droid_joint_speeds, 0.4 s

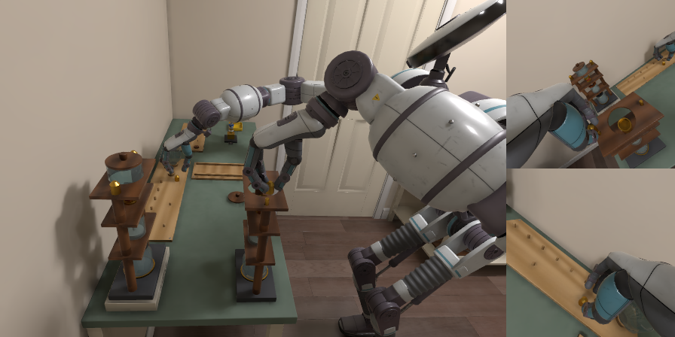R joints 111 44 -87 81 61 -54 39, 929 -242 62, 0 -1 -100, 99 13 0, 29, tips 21 33 153, 34 82 154, 9 83 154. L joints 121 71 -65 124 76 -85 47, 645 307 348, 1 0 -100, -100 7 -1, 9, tips 21 -41 153, 34 -70 155, 9 -71 154. Torso joints 382. Base. Camera 745 845 679, -10 -87 -49, -99 7 8

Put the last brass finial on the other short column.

[-0.03, -0.02, -0.04, -0.05, 0.00, 0.05, 0.00, 0.75, 0.000, 0.000, 0.000, 0.000, 0.000, 0.000, 0.000, 0.000, 0.000, -0.03, 0.01, -0.01, 0.01, -0.04, 0.04, 0.01, 1.00, 0.000, 0.000, 0.000, 0.000, 0.000, 0.000, 0.000, 0.000, 0.000, -0.001, 0.000, 0.000, 0.000]
